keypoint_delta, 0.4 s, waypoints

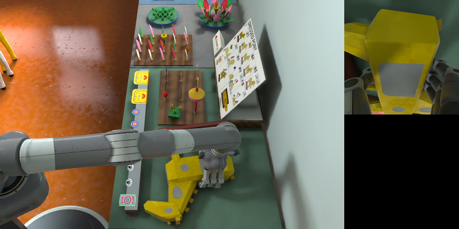R 127 1222 692, -21 98 7, 16 11 -98, 103, tips 0 -68 176, 30 70 178, 0 58 178, -30 59 178. Base. Camera 1266, -1 78 63, 100 1 0

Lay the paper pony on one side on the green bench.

R500499500493495548510505451t500478501i500547485m500529501r500563481
